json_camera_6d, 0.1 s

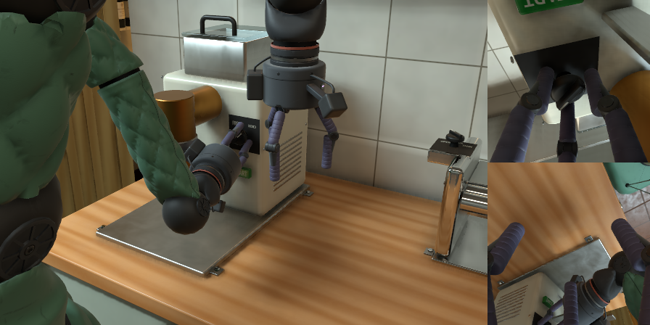R 68 2 721, 1 92 39, -53 33 -78, 85. L -11 -50 1011, 34 -53 78, -85 19 50, 33. Camera 538, -1 -92 -38
{"right": {"position": [0.068, 0.002, 0.721], "rotation": [0.845, 0.197, -0.496, -0.534, 0.332, -0.778], "gripper": 0.085}, "left": {"position": [-0.011, -0.050, 1.011], "rotation": [0.411, 0.828, 0.382, -0.845, 0.189, 0.500], "gripper": 0.033}}

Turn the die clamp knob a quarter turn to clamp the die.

{"right": {"position": [0.068, 0.002, 0.721], "rotation": [0.846, 0.197, -0.496, -0.534, 0.331, -0.778], "gripper": 0.085}, "left": {"position": [-0.009, -0.050, 1.011], "rotation": [0.396, 0.832, 0.387, -0.851, 0.174, 0.496], "gripper": 0.056}}
